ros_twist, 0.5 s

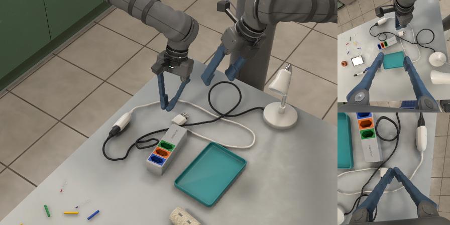R 535 -171 58, 29 -5 -96, -17 -99 0, 0. L 609 -17 291, 2 -34 -94, -71 66 -26, 62. Camera 1643 142 1269, -66 -18 -73, -28 96 1

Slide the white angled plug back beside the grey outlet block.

right_twist: {linear: {x: -0.043, y: -0.035, z: 0.143}, angular: {x: 0.00, y: 0.00, z: 0.00}}
right_gripper: {position: 0.036}
left_twist: {linear: {x: 0.000, y: 0.000, z: 0.000}, angular: {x: 0.00, y: 0.00, z: 0.00}}
left_gripper: {position: 0.062}
